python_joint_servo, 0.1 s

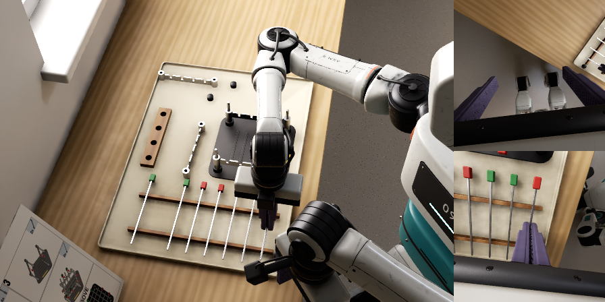R joints 76 65 -71 128 -91 99 10, 353 -262 40, 0 0 -100, -79 61 0, 3. L joints 128 11 -100 75 -53 97 -117, 441 24 263, 0 0 -100, 0 -100 0, 128. Torso joints 258. Camera 704 362 1260, -24 -55 -80, -90 44 -4
right.servo_j([1.328, 1.137, -1.238, 2.237, -1.585, 1.719, 0.169])
right.gripper.move(0.003)
left.servo_j([2.237, 0.194, -1.748, 1.317, -0.930, 1.702, -2.033])
left.gripper.move(0.128)
torso.move(0.258)

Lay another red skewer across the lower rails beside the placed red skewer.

right.servo_j([1.387, 1.122, -1.192, 2.222, -1.505, 1.789, 0.180])
right.gripper.move(0.000)
